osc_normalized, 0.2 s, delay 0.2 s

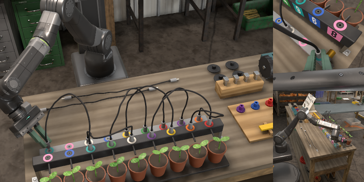R 654 -288 84, 48 47 -74, 71 -71 0, 13. Base. Camera 1504 -178 1056, -71 18 -68, 26 97 -1

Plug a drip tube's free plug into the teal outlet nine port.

[0.001, 0.001, -0.031, 0.000, 0.000, 0.000, 0.99, 0.000, 0.000, 0.000]
